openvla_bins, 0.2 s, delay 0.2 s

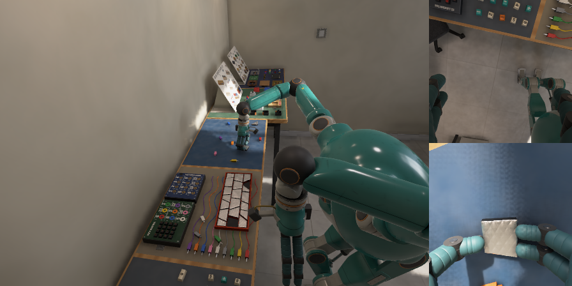R 166 25 1437, 8 86 50, -47 48 -74, 33, tips 0 -26 129, 12 24 130, -12 24 130. L 162 240 584, 8 85 52, 5 -52 85, 126, tips 0 75 145, 12 -74 147, -12 -74 147. Base. Camera 786, -8 -85 -52

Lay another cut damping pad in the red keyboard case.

120 137 88 131 155 144 37 128 128 128 128 128 128 128 128 128 128 128 128 128 128 128 255 128 128 128 128 128 128 128 128 128 128 128 128
